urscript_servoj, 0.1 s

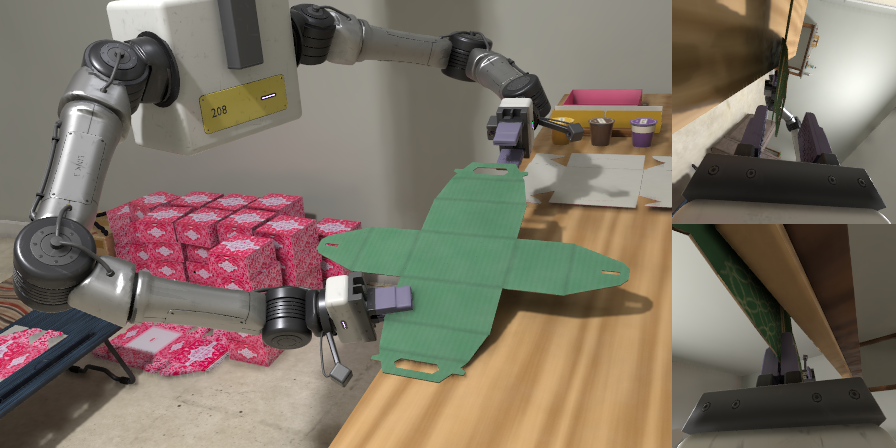R joints 48 48 -86 99 -86 -36 76, 567 -156 808, 81 58 12, -11 36 -93, 1. L joints 60 60 -73 105 139 -31 19, 534 188 925, 28 -91 -29, 9 -28 96, 40. Torso joints 252. Base. Camera 1110 -820 1282, -65 66 -38, 73 67 -10
servoj([0.8295, 0.8295, -1.5064, 1.7196, -1.5035, -0.6277, 1.3222]) # right
rq_move(253) # right
servoj([1.0530, 1.0517, -1.2736, 1.8291, 2.4279, -0.5486, 0.3316]) # left
rq_move(145) # left
set_torso([0.252])
set_base([0.000, 0.000, 0.0000])

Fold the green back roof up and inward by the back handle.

servoj([0.8282, 0.8282, -1.5071, 1.7176, -1.5052, -0.6290, 1.3259]) # right
rq_move(255) # right
servoj([1.1009, 0.9851, -1.3500, 1.8040, 2.3878, -0.5050, 0.3638]) # left
rq_move(205) # left
set_torso([0.253])
set_base([0.000, 0.000, -0.0002])
